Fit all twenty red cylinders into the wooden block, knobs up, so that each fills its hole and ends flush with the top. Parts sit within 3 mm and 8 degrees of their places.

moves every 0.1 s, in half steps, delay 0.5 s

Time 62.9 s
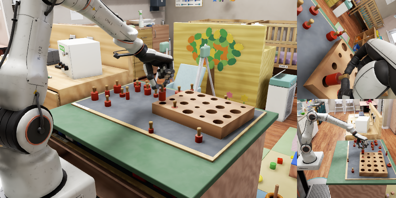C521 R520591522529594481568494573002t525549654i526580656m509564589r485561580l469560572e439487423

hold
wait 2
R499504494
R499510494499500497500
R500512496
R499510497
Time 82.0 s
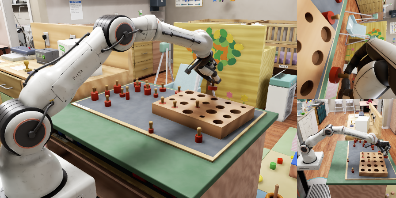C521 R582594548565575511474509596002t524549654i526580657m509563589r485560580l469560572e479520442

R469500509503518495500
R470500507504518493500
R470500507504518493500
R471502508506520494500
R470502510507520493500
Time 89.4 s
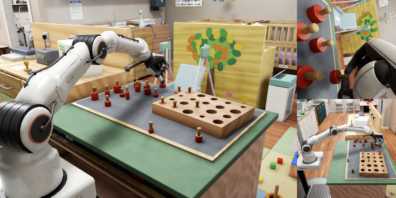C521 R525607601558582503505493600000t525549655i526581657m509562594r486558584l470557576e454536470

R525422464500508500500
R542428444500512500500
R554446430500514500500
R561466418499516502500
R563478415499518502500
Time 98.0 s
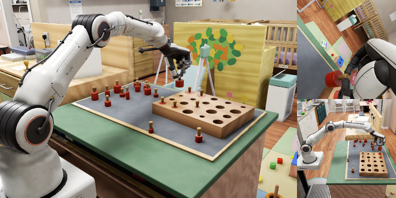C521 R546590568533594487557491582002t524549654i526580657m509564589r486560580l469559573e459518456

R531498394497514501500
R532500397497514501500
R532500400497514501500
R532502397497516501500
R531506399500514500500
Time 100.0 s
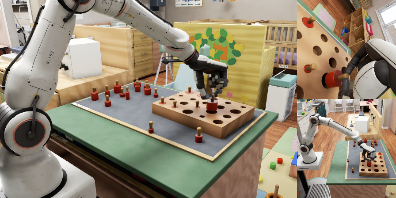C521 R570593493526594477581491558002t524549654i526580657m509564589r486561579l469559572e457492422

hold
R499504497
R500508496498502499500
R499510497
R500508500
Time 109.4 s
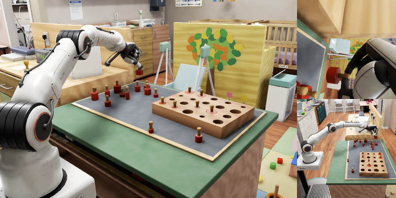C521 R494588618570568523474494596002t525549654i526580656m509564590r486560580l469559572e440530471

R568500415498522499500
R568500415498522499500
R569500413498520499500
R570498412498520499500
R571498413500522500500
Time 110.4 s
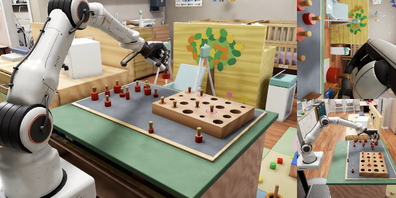C521 R531583572573568498509492599002t524549654i526580656m509564589r485561580l469559572e447504449

R568498415498520499500
R568498415498520499500
R568498415500520500500
R569498413500520500500
R569500413500520500500
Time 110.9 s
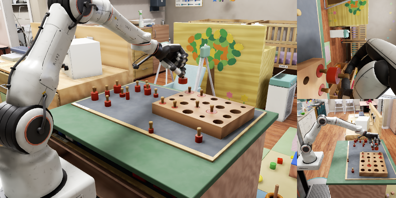C521 R550584548572568485528492596002t524549654i526580656m509564589r485561580l469559572e450499441

R569500413498520499500
R567500417499520497500
R568506415501520498500
R567512417500520500500
R560524424498518499500
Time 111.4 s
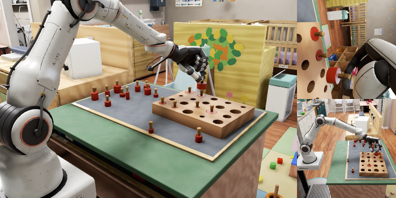C521 R568583525568568472545492589002t524549654i526580656m509564589r485561580l469559572e455497435

R553536434499516497500
R534542457501510498500
R516536479
R504522493
R500504500498500499500
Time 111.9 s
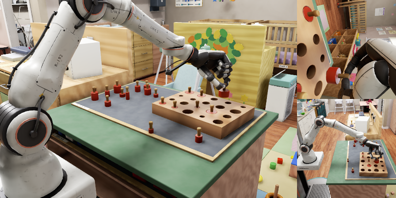C521 R587585501561569461560492579002t524549654i526580656m509564589r485561580l469559572e462498431

R497496501
hold
Rt501506498i502492496
hold
R497500501
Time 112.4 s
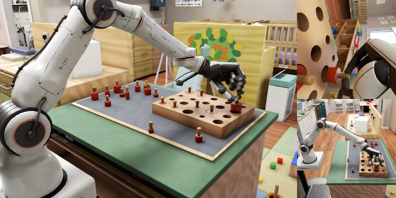C521 R595595491558568456566491574002t524549654i526580656m509564589r485561580l469559572e468502431

hold
hold
hold
R497500498500500496500
R496502500501500491500
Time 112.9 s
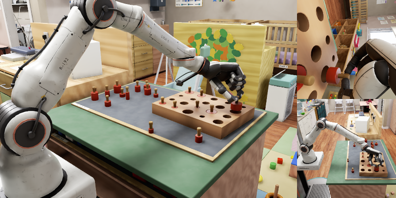C521 R595595491558568455566492574002t524549654i526580656m509564589r485561580l469559572e468502432

R496504500499500490500
R497504501498500492500
R497506501499500494500
R498508499
R499510497
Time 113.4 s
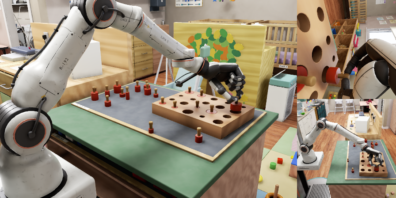C521 R595595491560567456566490574002t525549654i527580656m509564589r485561580l469559572e468502432

R499510497
R498512499
R498516499
R498518499
R498518499
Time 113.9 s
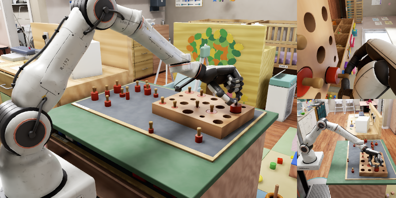C521 R594597491563563455566487574002t525549654i527580656m509564589r485561580l469559572e468503433

R498514499
R498508499
hold
hold
hold
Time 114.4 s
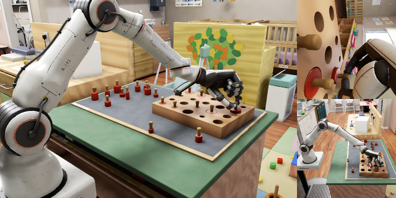C521 R594602491563563455566487574002t525549654i527580656m509564589r485561580l469559572e469505434

R499500497t500503499i500496498
Rt500500499i500499500
R498500499t500499500i500501500
Rt500499500i500502500
Rt500498500i500502499
R498496499t500497500i500503500
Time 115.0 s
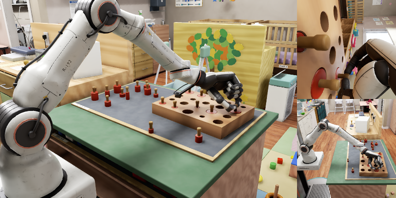C521 R594604491563563455566487574002t524549654i527580656m509564589r485561580l469559572e470506435

R498478496t500492500i499510500m500498506r500497504l501498504
R493460493502504501500i498511500m500497510r501495505l500498504
R471460475508512505500m500497511r500498508l501497508
R449474456515522510500i499503500m499500509r500499505l500499505
R438484444519528512500m499501506r500500504l501499503
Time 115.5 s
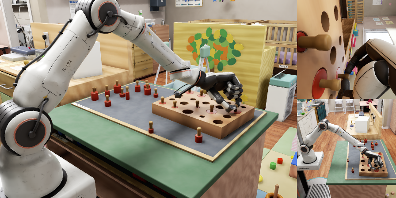C521 R594604491563563455566487574006t524546654i526583656m509564589r485561580l469559572e470506435

R436492441518528513500t500501500m500501504r500500503l501500502
R434496440518530513500r500500503l501500502
R434498440519530514500r500500503l501500502
R433500441519530514500m500500501r500500503l500500503
R434500440518532513500r500500503
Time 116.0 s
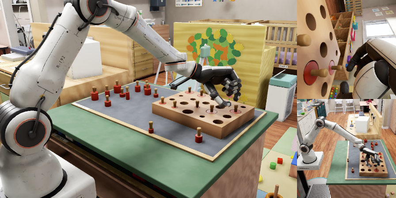C521 R586597485555570454574485565018t524539654i524594657m509561602r486557588l469556580e464500431

R436504441516530515500
R434506440518530516500l501500501
R436512441518528513500
R441518447516526512500
R458526462510520511500
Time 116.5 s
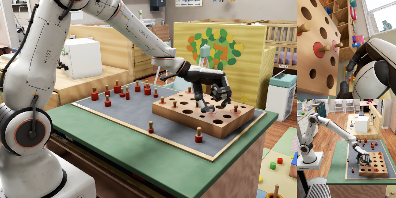C521 R567597469534583457590484540017t524540654i524594657m509562605r486557592l469556583e454490421

R474526477505514508500
R489518488502506504500
R496506495
hold
hold
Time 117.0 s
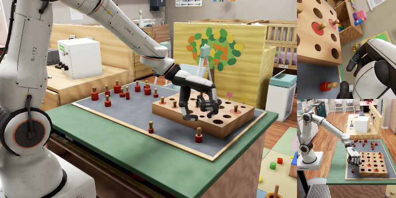C521 R550600455515593466598490515017t524540654i524594657m509562605r486557594l470556585e444485411

R501508498t500504500i500495500
R504518498
R504524498i500495500
R503526499t500502501i501495500
R501520498i501495500
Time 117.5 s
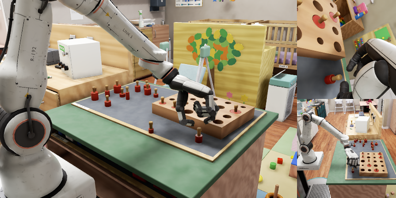C521 R547604453512594467599492511017t524540654i524594657m509562605r486557594l470556585e444484411

R499512497t500502500i501495500
Rt500504500i500495500
Rt500504500i500495500
Rt500504500i500494500
Rt500499499i500499499
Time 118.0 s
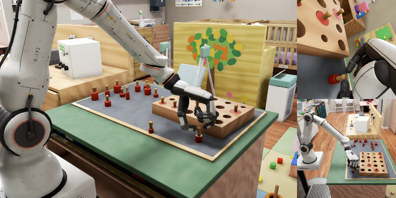C521 R548610453511594467599492511009t524544655i525587657m509562605r486557594l470556585e447486413

Rt501502498i501497498m500500499r500500499l500500499
Rt501505497i501495496m500500496r500500496l500500496
R500492500t501508497i501493497m500499495l501500496
R498484499i501494497m500500495r500500496l501501496
R498474499t500508498i501494498m500500495r500500496l501501496
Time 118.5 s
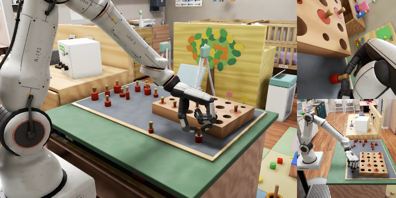C521 R548610453511594467599492511003t524548655i526581658m509562605r486557594l470556585e447486414

R498470499m500500496r500500496
R500480500t501507497i501493497m500500496r500501496l500501497
Rm500500496r500501496l500501497
R499500497m500500496r500501496l500501497
Rm500500496r500501496l500501497
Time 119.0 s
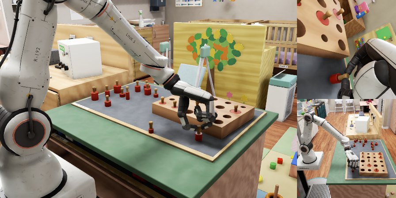C521 R548608453512594467599492511001t525548654i526580656m509562600r486557589l470556580e447486413

hold
R498498499m500501497r499502498l500501498
R497488501
R499468502m500502498r499502498
R500444514
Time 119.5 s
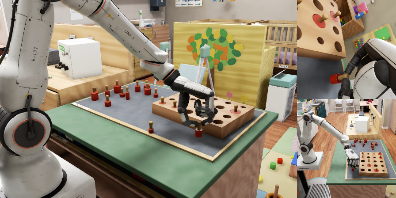C521 R548605453511594467599492511001t524549654i526580657m509562593r486558583l470558575e445485412

R502426534
R505424560
R507440582499498502500
R509460595
R509476605500498500500
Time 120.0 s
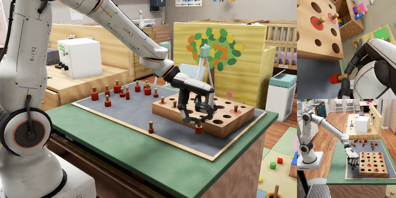C521 R548601454512594467599492511002t524549654i526580657m509563589r486560580l469559572e444484411

R508490607
R509496610501498498500
R510498608501496498500
R510498608
R511502606503498499500
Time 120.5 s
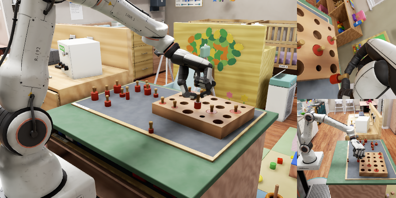C521 R550585474512593466599492512002t524549654i526580656m509564589r485560580l469559572e444486415

R511508606503496499500
R508520600
R508532592
R507542571
R506542539
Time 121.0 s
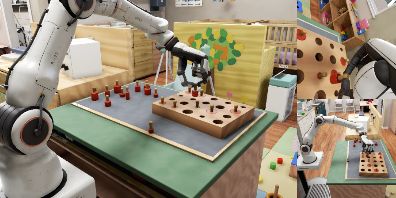C521 R554584505512593466599492513002t524549654i526580656m509564589r485560580l469559572e453496434

R501530513
hold
R502500497503498499500
R502498497
hold
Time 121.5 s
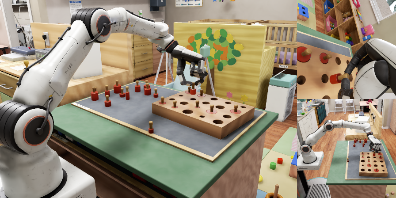C521 R556593529512593466599492515002t524549654i526580656m509564589r485560580l469559572e461515453

R499500497501500498500
R500506496500500496500
R500510496
R500510496
R501508498
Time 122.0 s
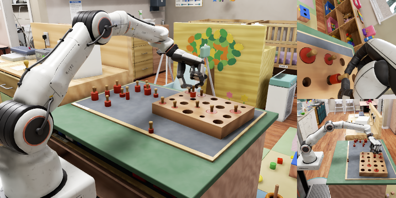C521 R556596530513594467598491516002t524549654i526580656m509564589r485560580l469559572e461516454

R499508497
R499512497
R499516497
R499518497
R499518497
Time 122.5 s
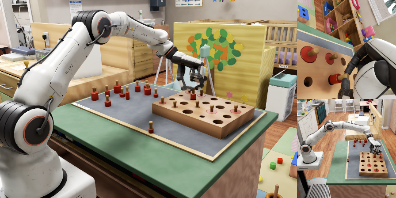C521 R556598529515593468598490516002t524549654i526580656m509564589r485560580l469559572e461516454

R499516497
R501512498
R500504500
hold
R499498497
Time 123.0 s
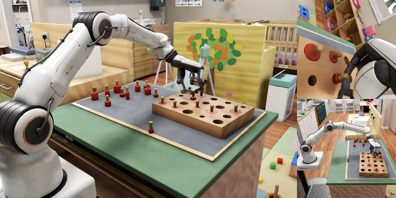C521 R556602529515593468598490516002t524549654i526580656m509564589r485560580l469559572e461517455

hold
hold
hold
hold
hold
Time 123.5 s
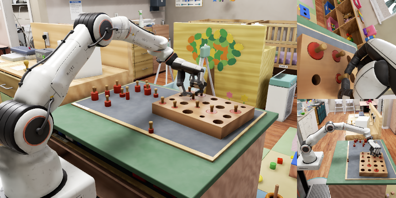C521 R556605530515593468598490516002t524549654i526580656m509564589r485560580l469559572e462518455

hold
Rt501503499i501496498
R500500496t500500499i500499500
Rt500499500i500501500
Rt500499500i500502500
Rt500498500i500503500
R498496499t500497500i499503500
R498478499t500491500i499510500m500499506r500500504l501498504
R492460502500498500500i499510500m500499508r500498505l500498504
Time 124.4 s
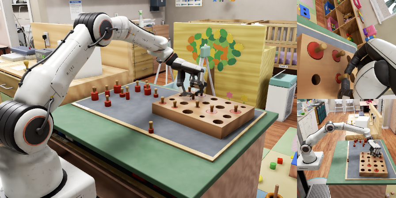C521 R556605529515593468598489516003t524548654i526580657m509564589r485560580l469559572e462518455

R465458514500486500500t500496501m499499508r501496506l501497508
R435470528498474499500m499500509r500498508l500499505
R417480538498468499500m500499508l501500505
R411488541499466502500m500499506r500501505l501500502
R408494541501466503500m500500503r500500503l501500502
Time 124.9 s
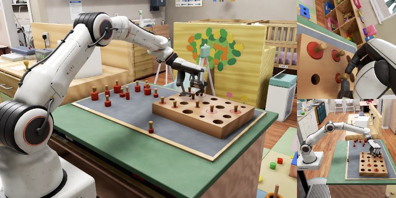C521 R556604529515593468598490516010t524543654i525586657m509564590r486560580l469559573e462518455

R408496541501466503500r500500503l500500502
R408498541501466503500m500500501l500500502
R411498541501466503500
R409498540501464503500l501499501
R409498540501464503500
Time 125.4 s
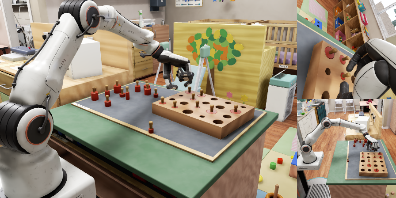C521 R540596538523593471592490538017t524539655i525593657m509562604r486557591l469556582e452507450

R408498541501464503500
R411498541501466503500
R411500541502466504500
R411502541502466504500
R414504538501468503500
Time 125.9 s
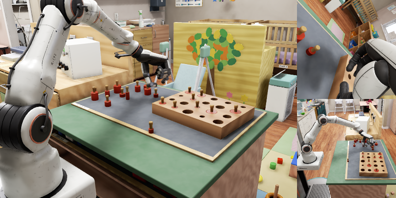C521 R515596550530593479575491566017t524539655i525593657m509562605r486557594l469556584e442500446

R421510535501470503500
R445514524501478503500
R465516514501484503500
R485510505
R497502501
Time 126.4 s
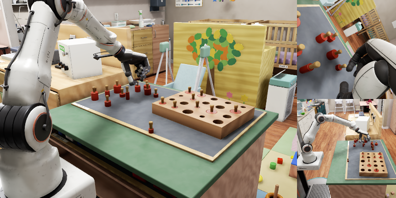C521 R490596563535593490549491587017t524539655i525593657m509562605r486557594l470555584e435497444

hold
hold
hold
hold
R501506498t500505500i500495500
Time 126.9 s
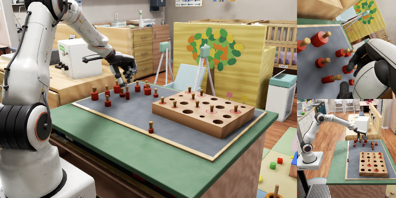C521 R476600569536593496532492594017t524539655i525593657m509562605r486557594l470555584e432498446

R503516499
R503524499i500495500
R501524498t500502500i500494500
R499518497t500502500i501494500
R499510497t500502500i501494500
Rt500503500i501494500
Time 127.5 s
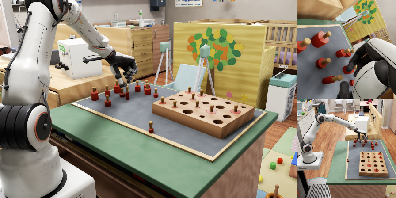C521 R477601570535594496532492594014t524542655i525591657m509562605r486557594l470555584e432498446

Rt500504500i500494500
R501498498t500504499i500494499
Rt500501498i500498498
Rt501504497i501495496m500500497r500500497l500500498
R499496497t501507497i501493496m500499495r500500496l501500496
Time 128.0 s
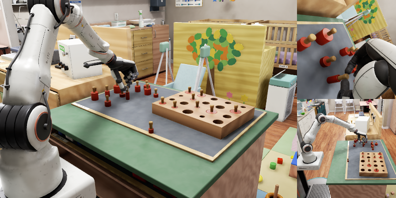C521 R477607570535594496532492594005t524546655i526583657m509561605r486557594l470555584e433500448

R499490497r500500496l501501496
R499482497t501508497i501493497m500500495r500500496l501501496
R499472497m500500495r500500496l501501496
R501468498r500500496
R501478498m500500496r500501496l500501497
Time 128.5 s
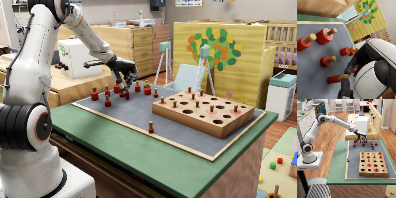C521 R477607570535594496532492594002t524547654i526580656m509562603r486557592l470555583e433500448

Rm500500496r500501496l500501497
hold
Rm500501496r499501496l500501497
R500494496
R502478494
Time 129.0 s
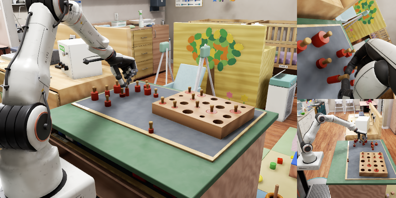C521 R477601570535594496532492594001t524548654i526579656m509561596r486557586l470557577e432499447

R505458492500502500500m500502498r500502499l500501499
R516434482500506500500
R527424468500510500500
R544430449500518500500r499502499
R558444435500524500500
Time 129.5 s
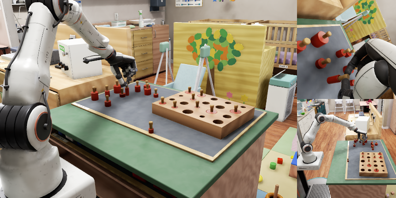C521 R477601570535594496532492594002t524548654i526579656m509562590r486558581l469559573e432498446

R567466427500526500500
R572480423498526499500
R572492420497528501500
R571496422497528501500
R574498419498530499500
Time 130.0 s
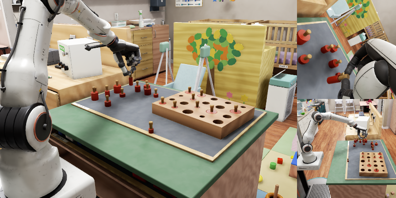C521 R484584561534594493542491590002t524548654i526579656m509564589r486561580l469560572e432493438

R574500419497530498500
R574500419497530498500
R574500419498528499500
R572498420498528499500
R573498418499530497500
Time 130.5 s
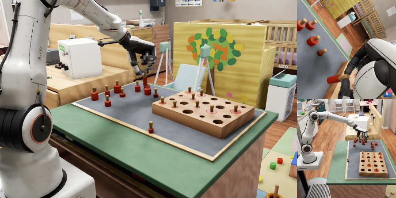C521 R504580540530594485564492577002t524548654i526579656m509564589r485561579l469560572e435488428

R573498421498528496500
R572500420497528498500
R572502420498528499500
R574504419498530499500
R574506419498530499500
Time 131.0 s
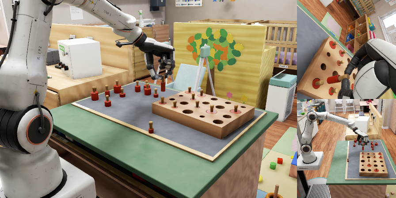C521 R523580519525594477582492557002t524548654i526579656m509564589r485561579l469560572e438487423

R570514423498528499500
R565526427498524496500
R556538438498522496500
R536542461498514499500
R517538480498506499500
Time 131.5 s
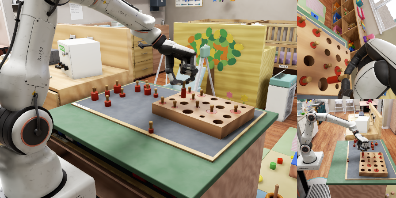C521 R543581497518594470594492533002t524548654i526579656m509564589r485561579l469560572e443487421

R504520493
R499506497
hold
hold
hold
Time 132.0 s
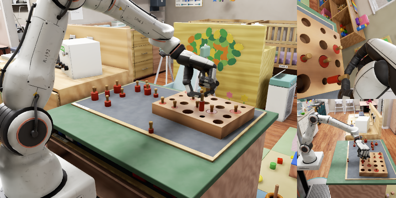C521 R557589481512594467599493514002t524548654i526579656m509564589r485561579l469560572e451490423

hold
R498504499
R499510502
R500512500
R498510499
R498508496
R498510499
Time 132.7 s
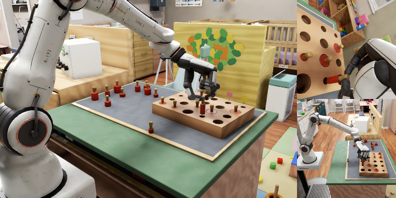C521 R557591481513593466599492514002t524548654i526579656m509564589r485561579l469560572e452490423

R500516500
R500522500
R499524497
R499522497t502508497
R498524499
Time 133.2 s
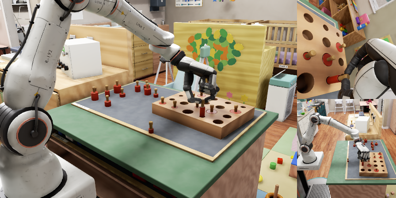C521 R557594481513593466599492514002t524548654i526579656m509564589r485561579l469560572e452491424

R498524499
R498516499
R499508497
hold
hold
